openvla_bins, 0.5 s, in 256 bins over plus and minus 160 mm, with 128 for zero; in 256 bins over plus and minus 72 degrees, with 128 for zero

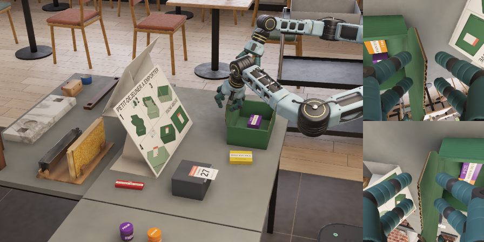R 271 -216 2048, -40 90 17, 87 43 -22, 27, tips 19 -21 131, 19 22 131, -19 22 131, -19 -22 131. L 173 -67 1785, -15 52 84, -95 -32 3, 26, tips 19 21 131, 19 -22 131, -19 -22 131, -19 22 131. Base. Camera 1018, -2 -87 -49

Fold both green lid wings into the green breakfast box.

127 130 126 128 128 128 23 128 133 128 128 122 128 128 122 128 128 133 128 129 130 126 128 128 128 14 128 122 128 128 135 128 128 134 128 128 124 128 128 128 128
